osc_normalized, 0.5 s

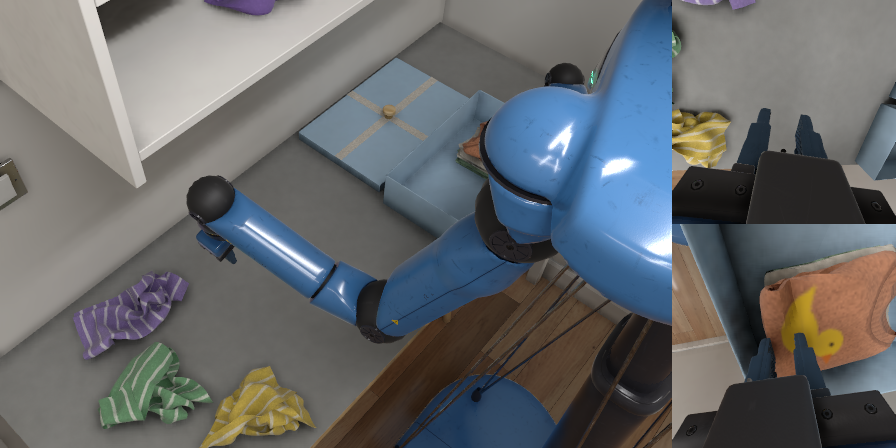R 319 -464 99, 10 0 -100, 100 0 10, 23. L 553 261 252, 13 -25 -96, 0 -97 26, 30. Base. Camera -78 750 1333, 39 -48 -79, -77 -64 1

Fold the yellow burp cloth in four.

[-0.003, 0.023, 0.286, -0.004, 0.000, -0.053, 0.50, 0.000, 0.000, 0.000, 0.000, 0.000, 0.000, 0.37, 0.000, 0.000, 0.000]
